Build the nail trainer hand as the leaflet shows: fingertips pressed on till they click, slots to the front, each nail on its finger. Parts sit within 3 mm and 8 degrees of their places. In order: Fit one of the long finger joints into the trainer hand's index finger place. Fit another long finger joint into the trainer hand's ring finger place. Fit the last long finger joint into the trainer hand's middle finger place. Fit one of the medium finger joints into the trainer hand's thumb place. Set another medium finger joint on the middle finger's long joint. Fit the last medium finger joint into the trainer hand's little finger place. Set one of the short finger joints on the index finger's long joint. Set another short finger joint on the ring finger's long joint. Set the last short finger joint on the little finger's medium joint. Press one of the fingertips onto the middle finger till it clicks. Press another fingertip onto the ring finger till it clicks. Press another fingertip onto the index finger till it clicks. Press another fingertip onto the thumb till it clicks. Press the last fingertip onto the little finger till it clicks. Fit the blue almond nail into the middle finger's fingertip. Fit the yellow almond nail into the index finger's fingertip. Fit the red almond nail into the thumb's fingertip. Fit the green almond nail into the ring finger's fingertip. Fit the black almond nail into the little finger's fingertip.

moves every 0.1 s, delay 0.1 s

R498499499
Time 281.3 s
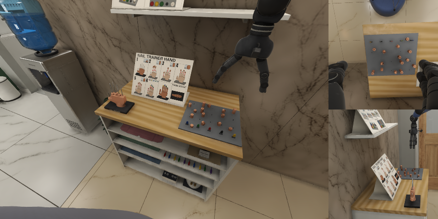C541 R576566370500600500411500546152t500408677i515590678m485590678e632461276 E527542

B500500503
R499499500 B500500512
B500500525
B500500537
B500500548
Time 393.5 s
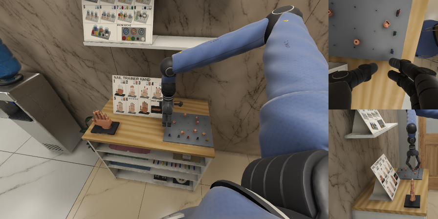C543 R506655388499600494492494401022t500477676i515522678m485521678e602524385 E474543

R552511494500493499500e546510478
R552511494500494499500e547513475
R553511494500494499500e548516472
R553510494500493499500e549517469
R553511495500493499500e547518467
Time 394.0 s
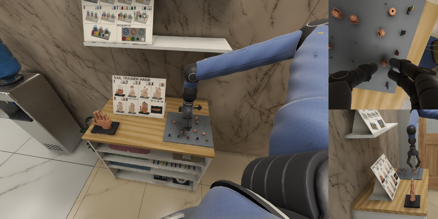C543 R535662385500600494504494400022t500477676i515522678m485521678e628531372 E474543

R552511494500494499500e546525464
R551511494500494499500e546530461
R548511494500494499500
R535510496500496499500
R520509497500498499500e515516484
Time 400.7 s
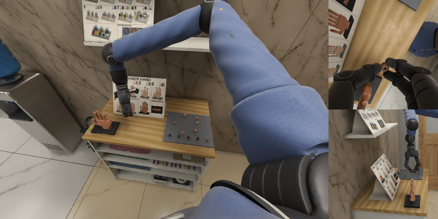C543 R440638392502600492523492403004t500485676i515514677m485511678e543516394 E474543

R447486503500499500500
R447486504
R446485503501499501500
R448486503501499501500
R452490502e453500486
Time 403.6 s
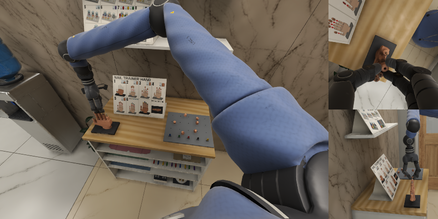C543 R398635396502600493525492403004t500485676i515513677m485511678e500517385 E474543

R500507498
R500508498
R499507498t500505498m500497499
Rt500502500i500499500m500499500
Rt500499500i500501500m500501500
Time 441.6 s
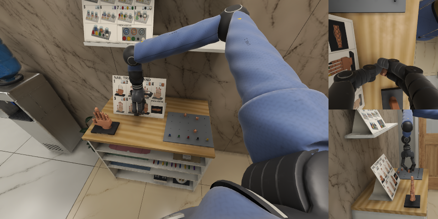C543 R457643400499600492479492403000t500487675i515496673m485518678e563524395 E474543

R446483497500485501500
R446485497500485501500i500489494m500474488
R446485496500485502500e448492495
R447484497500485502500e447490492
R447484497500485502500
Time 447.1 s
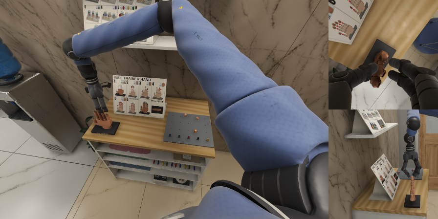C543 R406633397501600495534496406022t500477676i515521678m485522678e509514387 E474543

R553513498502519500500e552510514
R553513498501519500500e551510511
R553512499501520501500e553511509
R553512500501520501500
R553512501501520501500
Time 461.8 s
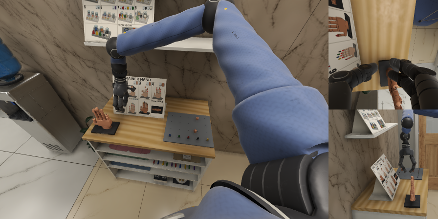C543 R438636403487599494482491402023t500477676i515522678m485522678e551516394 E474543

R553513504502489498500e539502498
R553512504501488498500
R553512503501488498500
R553512503501489498500
R553512504501489498500e539504494
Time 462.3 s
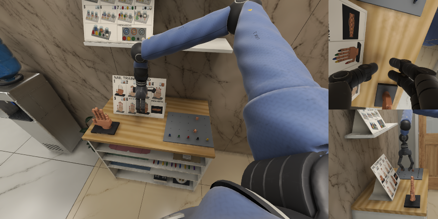C543 R464643406491599494501494400023t500477676i515522678m485522678e569517392 E474543

R554512504501489498500e538502492
R553512503502489498500e538504491
R553512503502489498500e542515491
R553512503501488498500e545522490
R553512504501488498500
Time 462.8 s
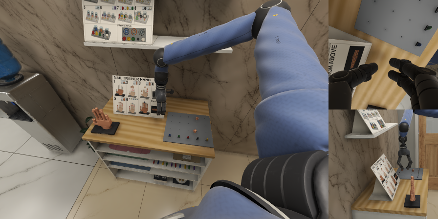C543 R493650408494600495522497402023t500477676i515522678m485522678e592520388 E474543

R553512504501489498500
R553511504501489498500
R553512503501489498500e539521484
R553512503501489497500e539522483
R554513504501489497500e536518482
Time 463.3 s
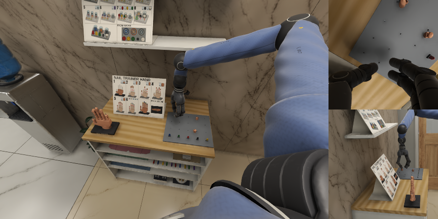C543 R522657411498600496542497409023t500477676i515522678m485522678e615529380 E474543

R553512504501488498500e534511480
R553511504500488498500e531509480
R552511503500489498500e529510480
R548511503501490498500
R535511502501493498500
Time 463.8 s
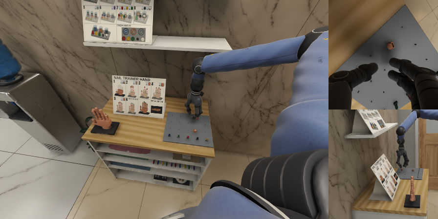C543 R551665414501600496560496420023t500477676i515522678m485522678e633535369 E474543

R521510501500496498500
R508505500500498499500e505508497
hold
R500499498
hold
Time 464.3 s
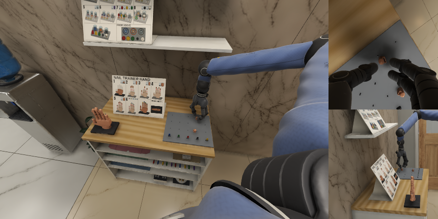C543 R559668415503600496565495424023t500477676i515522678m485522678e639539364 E474543

R500500499
R499507500
R498515500e499512503
R499517499e500518502
R500514498
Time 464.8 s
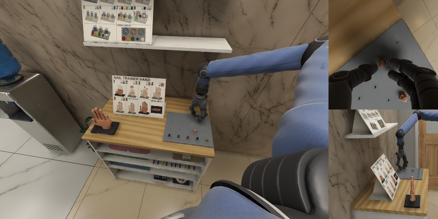C543 R559674415503600496565495424023t500477676i515522678m485522678e638543366 E474543

hold
R499500499
Rt500499500
Rt500503500i500495500m500496500
Rt500504500m500495500
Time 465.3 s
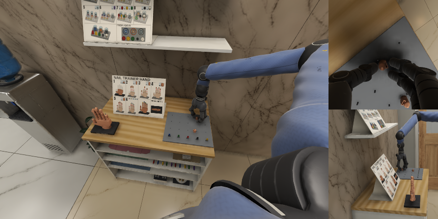C543 R558676416503600496565495424022t500478676i515522678m485522678e638544366 E474543

Ri500494500m500495500
Rt500504501i500494500m500495500
Rt500504501i500494500m500495500
Rt500499500i500499499m500495500
Ri500500499m500495500
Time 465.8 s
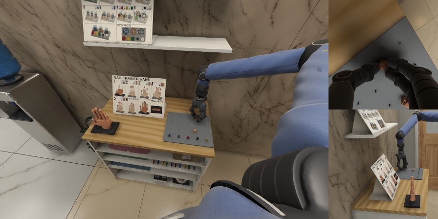C543 R558676416503600497565496424011t500482677i515516679m485513678e638544366 E474543

Rm500495500
Rm500495500
Rt500502500i500497499m500499499
Rt500505498i500494498m500498498
Rt500508497i500492497m500497497
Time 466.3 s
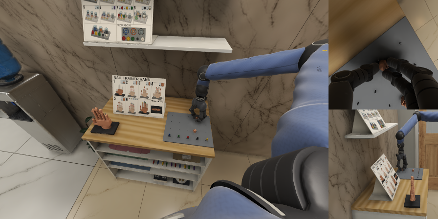C543 R558676416503600497565496424009t500481676i515517678m485508678e638544366 E474543

Rt500508497m500496498
R500495498
R500492498t500506498m500499500
R499490499i500492497
R499491499
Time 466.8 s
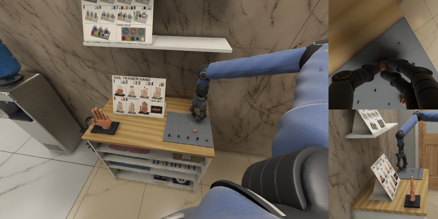C543 R559674415503600496565495424005t500483675i515516678m485505675e639543365 E474543

R499494499
hold
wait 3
R499498499
R499497499
hold
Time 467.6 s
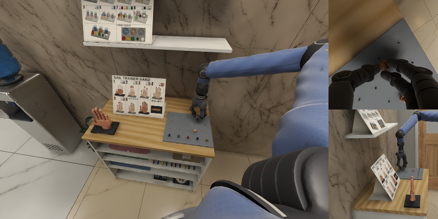C543 R558673416503600496565495424005t500483675i515516678m485505675e639543365 E474543

hold
hold
R493493498501501500500t500512495i500486495m500495498
R484488498500503500500t500521490i500479491m500488494
R469485497500506500500t500524488i500476489m500486493
R455485495500509500500i500475489
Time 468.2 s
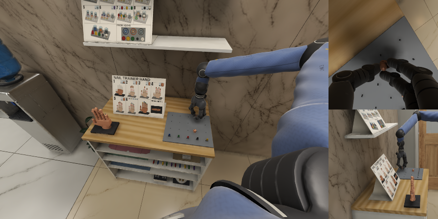C543 R555670415503600497563496423001t500485675i515517678m485500673e637542366 E474543

R447484494500510500500t500522489i500474488e464491525
R446484494499511500500e462488525
R446484494499511500500
R446484494500511500500
R446484494500511500500
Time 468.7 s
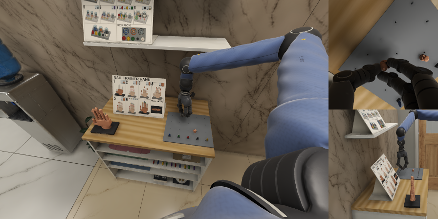C543 R526662413503600495546495411000t500486675i515517678m485497672e615537381 E474543

R447484494500511500500e462495519
R447484494499511501500e461493517
R446484495499511501500e459492516
R446484494500511500500e454486515
R446484495500510500500e451481513
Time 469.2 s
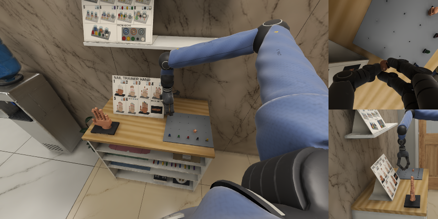C543 R500655410501600494528494404000t500486675i515517678m485497672e597533388 E474543

R446483494500510500500e453485511
R446484494500511500500e454494510
R446484494500511501500e456497508
R447484495499511501500e456499507
R447484494499511500500e454495505
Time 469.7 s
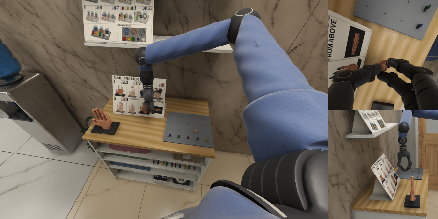C543 R472647408501600494509494401000t500486675i515517678m485497672e572526394 E474543

R446484494500511500500e449484501
R446484494500511500500t500521490i500473488e450485499
R446483494500511500500e452490498
R447485494500511500500
R447484495500510500500
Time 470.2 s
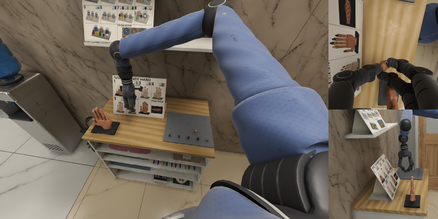C543 R440639405500600492486492401000t500486675i515517678m485497672e540519394 E474543

R446484494500510500500e451493493
R446485494500511500500e447485488
R446484494500511500500e449489487
R446483494500511500500
R446484494500511500500
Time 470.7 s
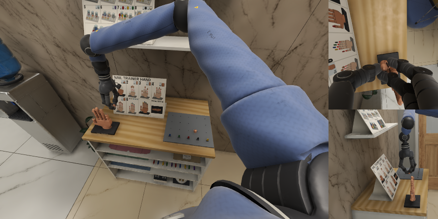C543 R415631402500600491468492406000t500486675i515517678m485497672e518514390 E474543

R447486494500511500500i500472487e448494481
R450494495500510500500e449495479
R453503495500509500500e452509482
R461519495500508500500e460524488
R470529496500506501500
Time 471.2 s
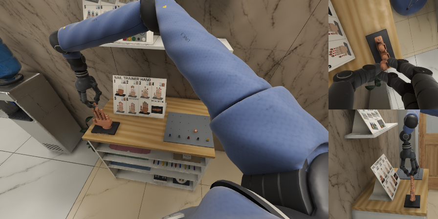C543 R385628400499599490449491414000t500486675i515517678m485497672e488516379 E474543

R482540497500504501500
R491546498
R496538498501501500500
R497524498
R498510498
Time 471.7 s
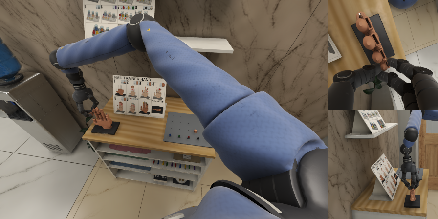C543 R378647399498599490445490417000t500486675i515517678m485497672e481529378 E474543

R500503498
R501499499
hold
hold
hold
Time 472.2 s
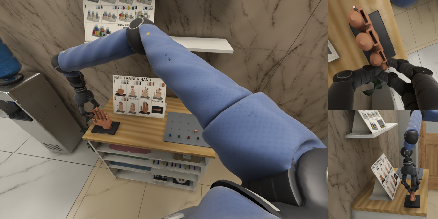C543 R377650399498600490444491417000t500486675i515517678m485497672e481531378 E474543

R500499498
hold
R500499498
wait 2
R500502498501501501500
R500504498
R500505498t500520491i500471486
R499505499
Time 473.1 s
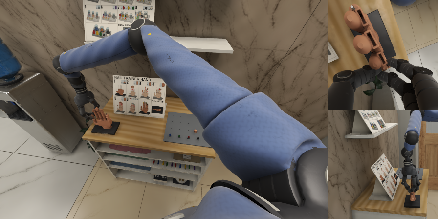C543 R377652399497600491444491418000t500486675i515517678m485497672e482532379 E474543

R499506498
R499507497
R500508498
R500509498e495506498
R500510497
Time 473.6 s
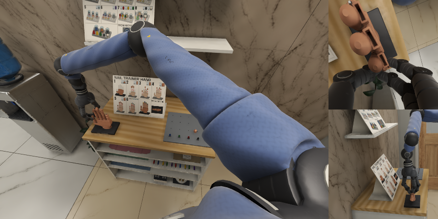C543 R377654399497600491444491418000t500486675i515517678m485497672e481533379 E474543

R499511497
Rt500524488i500476490
R500507497
R500507497
hold
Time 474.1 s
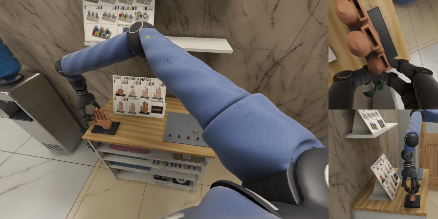C543 R377655400497600491444491418000t500487674i515517678m485497672e480534379 E474543

hold
R500505497t500512495i500487496m500496498
R500503497t500501500i500499500m500499500
R500501497t500499500i500501500m500501500
R500500496t500497500i500502500m500503500
R500499497t500497500i500503500m500504500
hold
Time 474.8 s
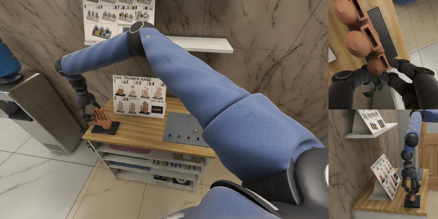C543 R377655399497600491444491418004t500483675i515520678m485499672e481533379 E474543

Ri500501500
Ri500498500
Rt500500499
hold
R499498498t500497500i500502500m500506501
R499490498t500495501m500515503
R501480498t500495502m500516505
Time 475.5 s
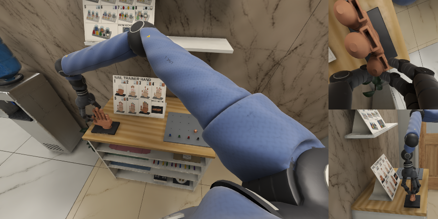C543 R377655399497600491444491418010t500480674i515521678m485504673e481533379 E474543

R505467499501502500500t500498502m500513504
R509458498501503500500t500499501m500508502
R514455497500504500500
R518457497499505499500m500503501e518476503
R529466497500508499500e526478507
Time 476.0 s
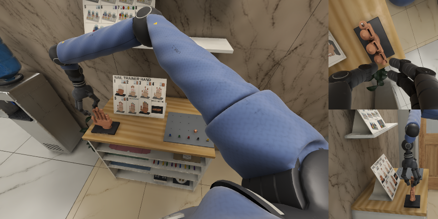C543 R381638398496600492441492420022t500477676i515522678m485520677e488523381 E474543

R541475495500512498500
R551485495500514498500e549491516
R554494495500515499500e549485512
R555504494500516499500e548490511
R554511493499516498500e549503513
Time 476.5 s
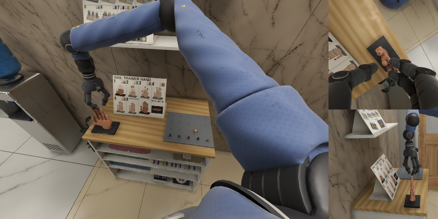C543 R406627397496600495423493437023t500477676i515522678m485522678e517511388 E474543

R555515493499515498500e549511513
R555515494500515498500
R555514494500516499500
R554514494500516499500
R554514494500515499500e549511504
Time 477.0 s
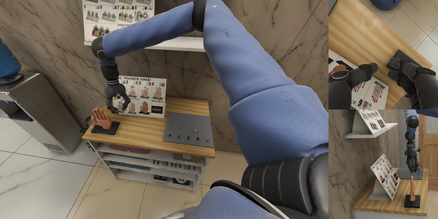C543 R433634394496600496409495459023t500477676i515522678m485522678e540515393 E474543

R554514494500515498500
R554513494500516499500
R554514494500516499500
R555514494500515499500e551511495
R554514494500515499500
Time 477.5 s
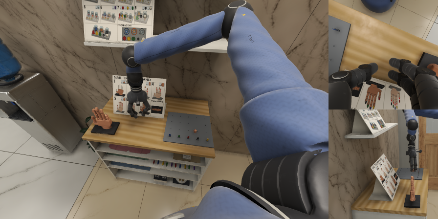C543 R462642392496600498401496488023t500477676i515522678m485522678e568522394 E474543

R554513494500515499500
R554513494500515499500
R554514494501516499500e552513486
R554514494501516499500e552511483
R554514494500515499500
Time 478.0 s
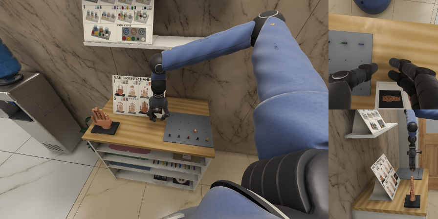C543 R494651390496600500402496520023t500477676i515522678m485522678e601529386 E474543

R554513494500515499500
R554514494501516499500
R554514494501516500500
R554514494501515500500
R554513494500515500500
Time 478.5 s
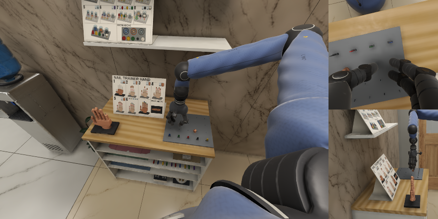C543 R521659388496600501410496544023t500477676i515522678m485522678e624537375 E474543

R553513495500515499500
R550513495501514499500
R537513496501511499500
R522511497500507500500
R508506498
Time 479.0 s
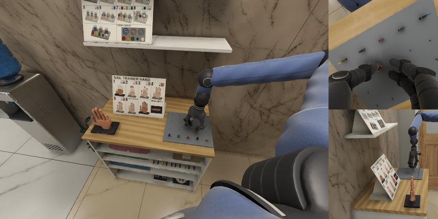C543 R548667386497600503425496567023t500477676i515522678m485522678e649547356 E474543

R502501499
R499498499
hold
hold
hold
hold
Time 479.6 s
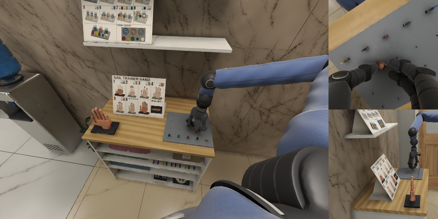C543 R549669386497600503426496567023t500477676i515522678m485522678e650547356 E474543

R499498500
hold
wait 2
R500504498501501500500e501499499
R501509497501502499500
R500512498
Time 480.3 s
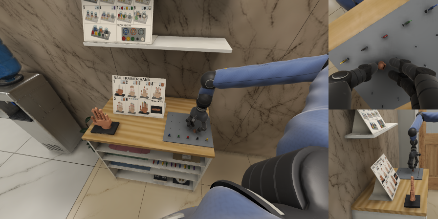C543 R550671386497600503427496568023t500477676i515522678m485522678e649547357 E474543

R500513498500501500500
R500511498
R500507498
R500503499
hold
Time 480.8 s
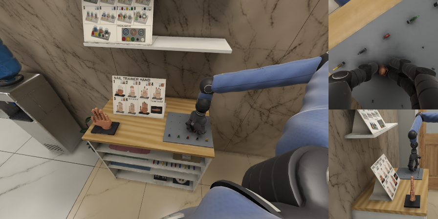C543 R550677386497600503428496569023t500477676i515522678m485522678e648549357 E474543

hold
Rt500503501i500495500m500495500
Rt500504501i500494500
Rt500505500i500494500m500494500
Rt500506500i500494500m500494500
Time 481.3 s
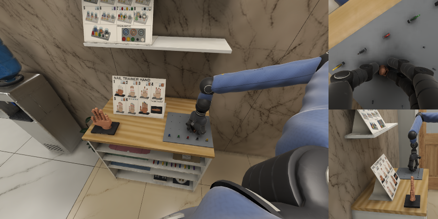C543 R550677386497600503428496569014t500480677i515517678m485517678e648549357 E474543

Rt500506500i500494500m500494500
Rt500500499i500494500m500500499
Ri500494499m500500499
Rt500504499i500498499m500495499
Rt500508498i500498498m500492498
